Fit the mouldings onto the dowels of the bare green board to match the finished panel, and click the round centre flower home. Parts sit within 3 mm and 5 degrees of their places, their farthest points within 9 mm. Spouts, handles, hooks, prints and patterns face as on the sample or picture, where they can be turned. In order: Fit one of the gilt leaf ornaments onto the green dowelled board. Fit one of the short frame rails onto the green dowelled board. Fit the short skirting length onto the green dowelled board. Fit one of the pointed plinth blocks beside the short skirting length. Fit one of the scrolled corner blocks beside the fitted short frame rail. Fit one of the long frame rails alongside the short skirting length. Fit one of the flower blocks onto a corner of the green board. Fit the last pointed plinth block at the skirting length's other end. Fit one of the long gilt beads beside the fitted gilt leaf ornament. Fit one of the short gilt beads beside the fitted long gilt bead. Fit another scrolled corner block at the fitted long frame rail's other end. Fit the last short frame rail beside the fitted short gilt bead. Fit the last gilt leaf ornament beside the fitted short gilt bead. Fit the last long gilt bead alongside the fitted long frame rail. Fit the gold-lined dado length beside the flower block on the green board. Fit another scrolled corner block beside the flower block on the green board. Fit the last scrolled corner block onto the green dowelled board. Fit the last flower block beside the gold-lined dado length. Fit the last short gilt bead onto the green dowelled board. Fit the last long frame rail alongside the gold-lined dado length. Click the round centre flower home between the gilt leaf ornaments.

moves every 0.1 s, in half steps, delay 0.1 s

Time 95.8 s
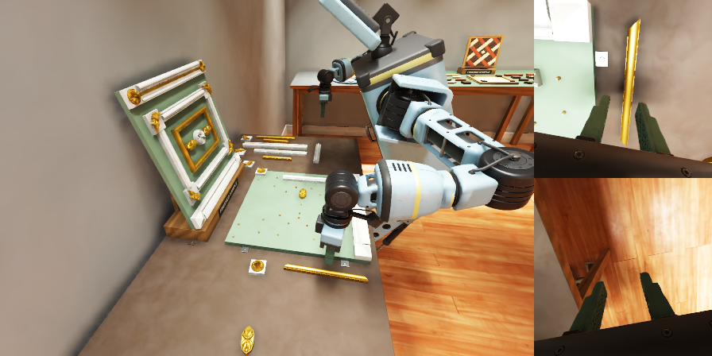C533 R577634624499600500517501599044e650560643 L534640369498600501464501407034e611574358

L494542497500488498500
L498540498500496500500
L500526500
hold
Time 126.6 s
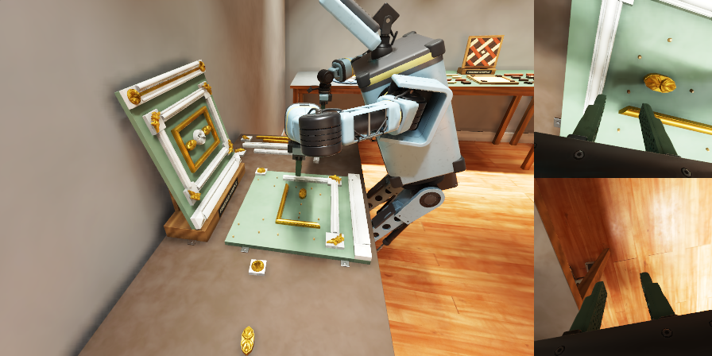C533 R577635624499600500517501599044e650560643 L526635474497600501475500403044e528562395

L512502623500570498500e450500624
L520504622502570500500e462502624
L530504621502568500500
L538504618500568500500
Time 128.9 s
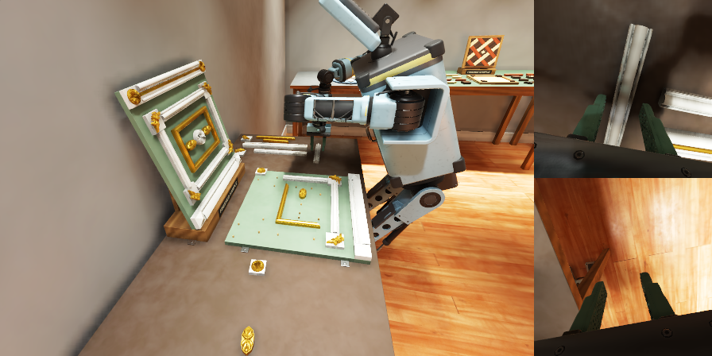C533 R577635624499600500517501599044e650561643 L558650544501600500403501524044e524574478

L500510500
L500510500500500500500
L500510500
L500510500
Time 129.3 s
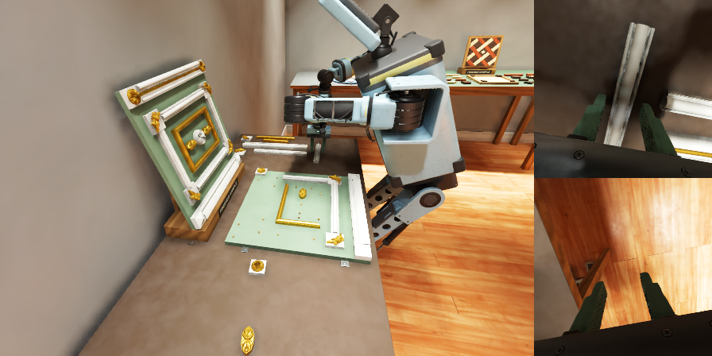C533 R577635624499600500517501599044e650561643 L558652544501600501403500524044e524575478

L500510500
L500510500
L500510500
L500506500
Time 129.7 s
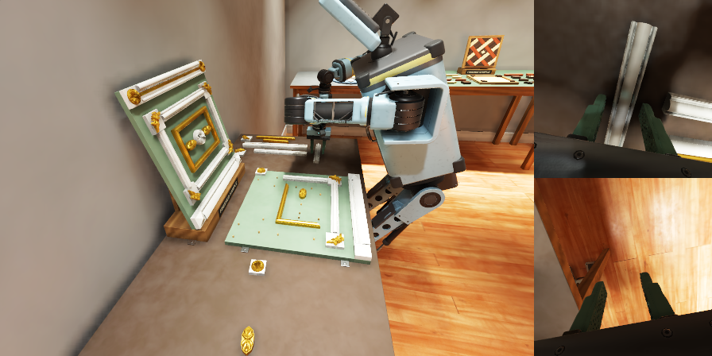C533 R577635624499600500517501599044e650561643 L559654544501600500403501524044e524576478

hold
hold
L500500500500500500471
hold
hold
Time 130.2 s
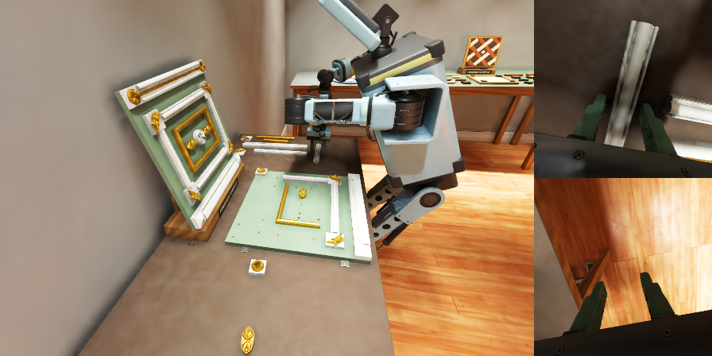C533 R577635624499600500517501599044e650561643 L559655544501600500403500524044e524576478

hold
hold
hold
L500492500
L500478500
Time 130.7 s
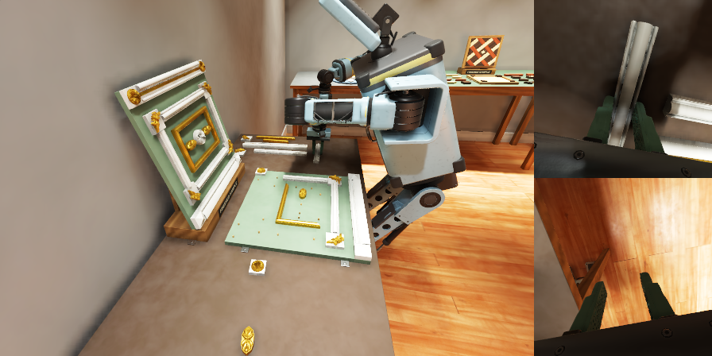C533 R577635624499600500517501599044e650561643 L559655544501600500403501524025e524577478

L500462500
L500450498
L497448490500496500500
L493452475500492500500
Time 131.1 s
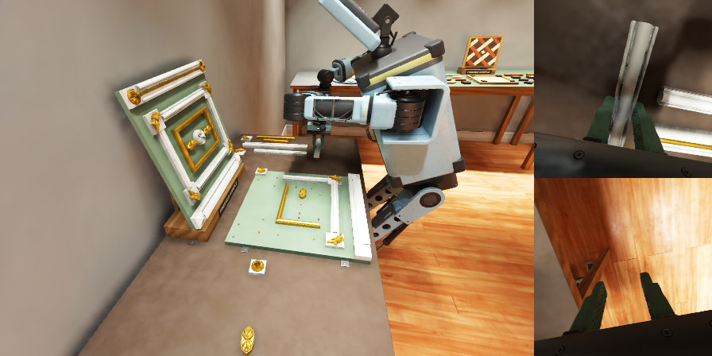C533 R577635624499600500517501599044e650561643 L558646544500600501403500524025e523572478

L488460453500486500500
L479470430500478500500e475470435
L474478409498472498500e473474415
L468484393498466498500e472478393
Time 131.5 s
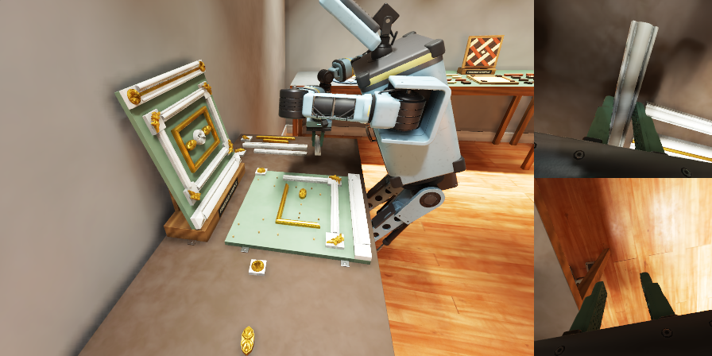C533 R577634624499600499517501599044e650560643 L555638532500600501401500511025e519566468

L466490383500464500500e478484380
L464490380500462500500e487486369
L466492379498462500500e499488369
L464494380498462500500e510490361
